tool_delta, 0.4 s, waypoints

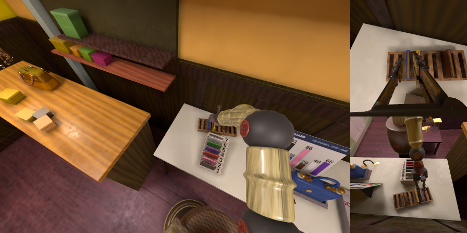R 297 830 577, 9 83 56, 99 0 -16, 23. Camera 970, 0 81 59, 100 0 0

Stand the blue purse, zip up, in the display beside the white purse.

R482497533499501501500
